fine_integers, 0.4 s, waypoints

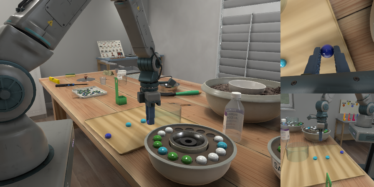R 449 271 83, 1 0 -100, 1 -100 0, 24. Camera 235 -447 398, 23 94 -27, 97 -25 -2
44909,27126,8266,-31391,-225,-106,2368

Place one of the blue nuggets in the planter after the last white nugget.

49164,20246,12886,-31398,225,-97,0
